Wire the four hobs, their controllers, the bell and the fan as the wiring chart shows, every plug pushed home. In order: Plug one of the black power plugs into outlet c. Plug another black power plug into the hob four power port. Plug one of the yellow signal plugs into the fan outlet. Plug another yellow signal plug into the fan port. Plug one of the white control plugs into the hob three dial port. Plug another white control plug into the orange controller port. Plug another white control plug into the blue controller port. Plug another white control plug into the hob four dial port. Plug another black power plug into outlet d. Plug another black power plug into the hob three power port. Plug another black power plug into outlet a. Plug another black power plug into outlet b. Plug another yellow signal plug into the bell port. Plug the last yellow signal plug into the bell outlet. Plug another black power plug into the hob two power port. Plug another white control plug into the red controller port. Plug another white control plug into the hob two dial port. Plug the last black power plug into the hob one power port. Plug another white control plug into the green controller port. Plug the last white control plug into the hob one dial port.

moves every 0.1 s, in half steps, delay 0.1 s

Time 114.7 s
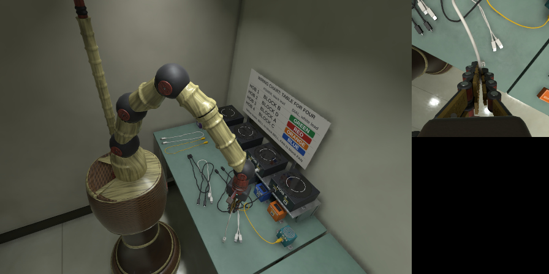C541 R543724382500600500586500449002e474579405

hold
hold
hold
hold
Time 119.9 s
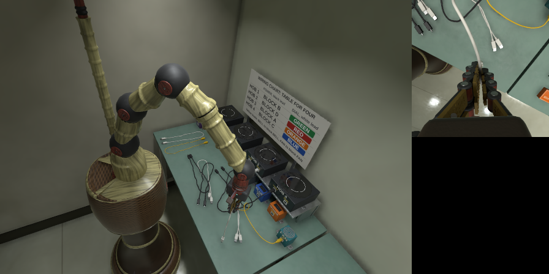C541 R543724382500600500586500449002e474579405

hold
hold
hold
hold
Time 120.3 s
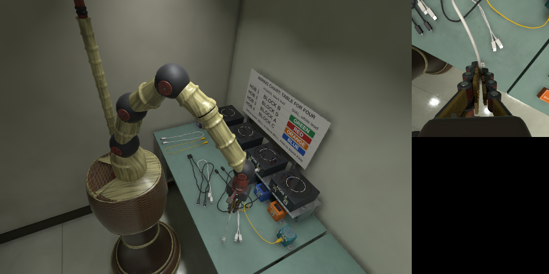C541 R543724382500600500586500449002e474579405

hold
hold
hold
R503496492500516500500
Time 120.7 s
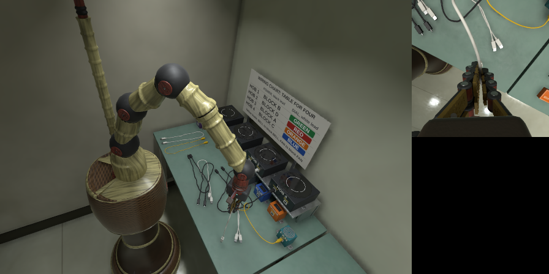C541 R543724382500600500586500449002e474579405

R511496481500534500500
R516498471500552500500
R520498465500564500500
R518500469498566498500
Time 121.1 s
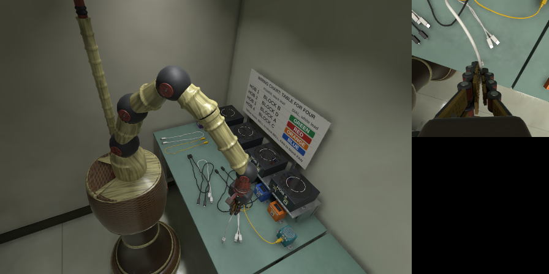C541 R546724377499600501568501426002e477581402

R516500475498560498500
R509502487498542498500
R504506498500524500500
R497524512500512500500
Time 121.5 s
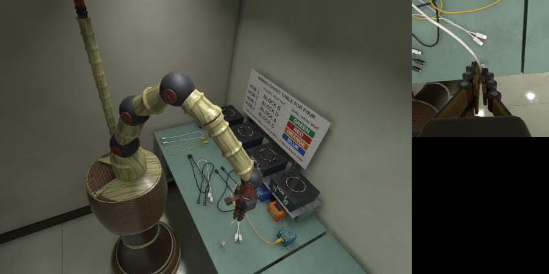C541 R550725373500600500536500407002e479583400

R492542523
R486556533
R483558539
R479558544
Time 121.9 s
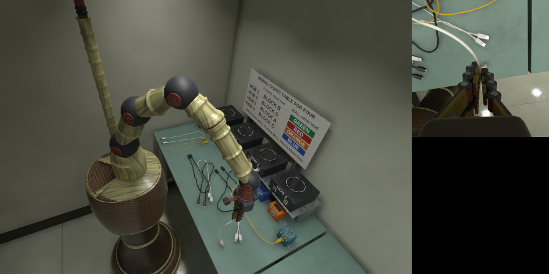C541 R549735378499600500533500406002e483588401

R479554546
R479554548
R477554550
R477552548
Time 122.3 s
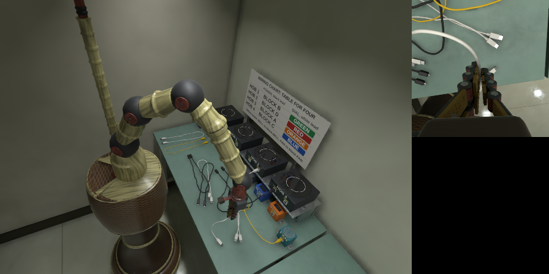C541 R545748387500600500533500406002e488593404

R477550548
R475548548
R475546546
R481534537
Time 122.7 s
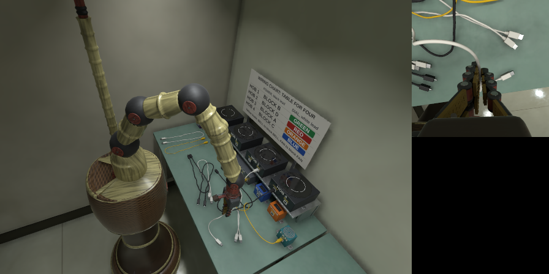C541 R541758396500600500533500406002e492596407

R486522525
R493508513
hold
hold
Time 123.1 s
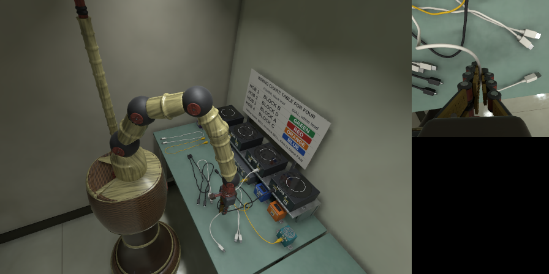C541 R538764402500600500533500406002e494600409

hold
hold
hold
hold
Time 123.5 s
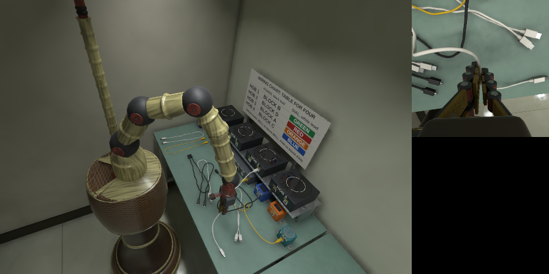C541 R538764402500600500533500406002e494600409

hold
R496496502500500500540
R496496502500500500540
R496496500500500500540
R498496500500500500540
R498496500500500500540
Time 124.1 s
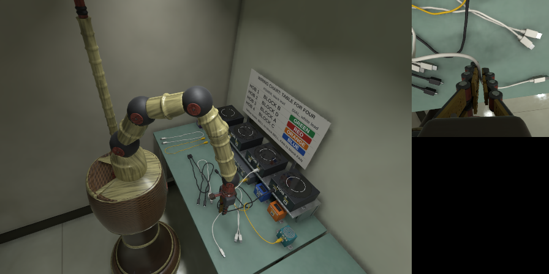C541 R538764402500600500533500406008e494600409

R498498502500500500535
hold
hold
hold
